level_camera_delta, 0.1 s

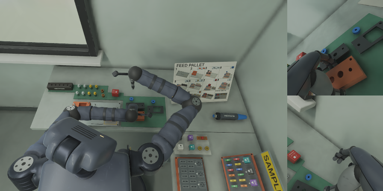R -26 834 643, 0 100 -1, -1 1 100, 68, tips 15 5 125, 24 88 126, 6 88 126, -10 40 66, -22 39 59. L -13 1031 517, 0 100 0, 0 0 -100, 54, tips 15 -10 125, 24 -79 126, 6 -79 126, -10 -40 66, -21 -39 59. Camera 1062, 4 84 55, 100 -5 0

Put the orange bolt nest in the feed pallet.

R500500500500500500501t500500500i500500500m500500500r500500499l501500500 L499500500500500500484t500494500i500504500m500503499r500500500l500500500
